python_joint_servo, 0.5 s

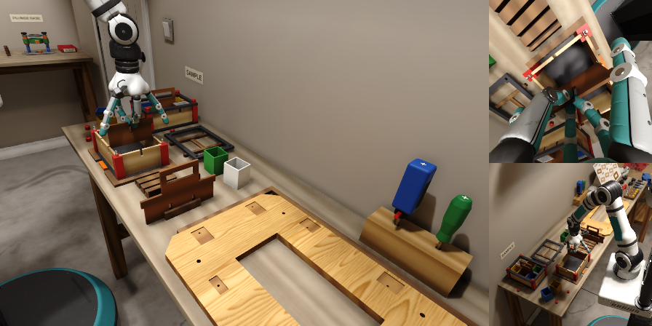R joints 29 24 124 1 34 -110, 428 -200 138, -3 2 -100, 16 99 2, 2, tips 0 -8 145, 94 -31 143, 6 8 146, -6 8 146, -90 -29 145. Torso joints 798. Base. Camera 19 -942 484, 68 53 -51, 64 -77 7
arm.servo_j([0.504, 0.418, 2.165, 0.014, 0.592, -1.926])
arm.gripper.move(0.002)
arm.move_thumb(0.000, -0.008, 0.145)
arm.move_index(0.094, -0.031, 0.143)
arm.move_middle(0.006, 0.008, 0.146)
arm.move_ring(-0.006, 0.008, 0.146)
arm.move_little(-0.090, -0.029, 0.145)
torso.move(0.798)
base.move(0.000, 0.000, 0.000)

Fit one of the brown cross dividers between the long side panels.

arm.servo_j([0.507, 0.484, 2.155, 0.026, 0.544, -1.930])
arm.gripper.move(0.018)
arm.move_thumb(0.000, 0.019, 0.124)
arm.move_middle(-0.008, -0.014, 0.127)
arm.move_ring(0.008, -0.014, 0.126)
